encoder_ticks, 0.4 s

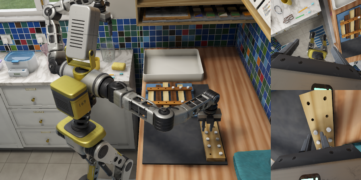R joints 82 101 -87 88 -88 85 -48, 286 -602 73, 0 0 -100, 57 -82 0, 28. L joints 156 27 -111 88 147 -105 58, 322 111 427, 0 0 -100, 0 -100 0, 110. Torso joints 405. Base. Camera -727 -1005 1132, 61 52 -60, 62 -78 -6
2979,3203,1060,3053,1046,3017,1504,28,3820,2351,786,3054,3718,855,2711,110,405,0,0,2048

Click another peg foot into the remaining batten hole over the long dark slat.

2975,3201,1055,3054,1046,3007,1507,28,3820,2350,786,3054,3718,854,2711,110,405,0,0,2048
